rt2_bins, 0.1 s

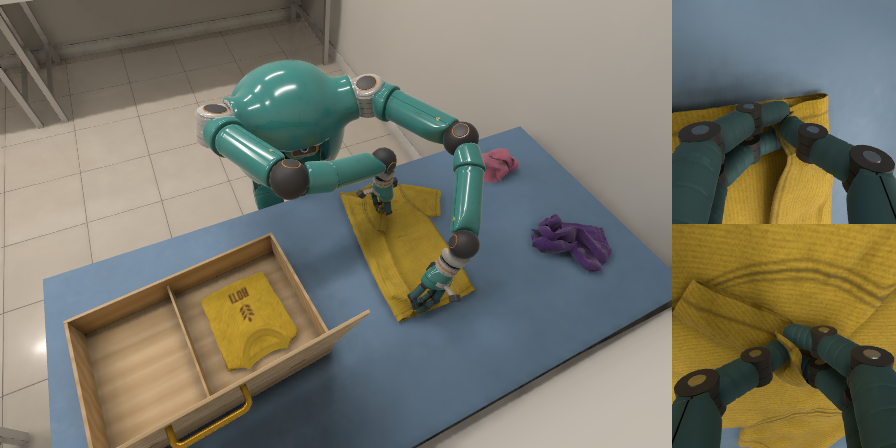R 336 205 32, 1 15 -99, -100 0 -1, 0, tips 0 -4 142, 12 8 145, -12 6 144. L 676 146 35, 17 -43 -88, -10 -90 42, 0, tips 0 4 141, 12 -4 144, -12 -6 144. Base. Camera 969 -271 1030, -52 26 -82, 37 93 5

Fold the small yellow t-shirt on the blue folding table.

0 128 128 128 128 128 128 255 128 120 133 128 135 132 128 135 131 128 130 128 126 128 127 255 128 131 130 128 126 130 128 125 130 128 128 128
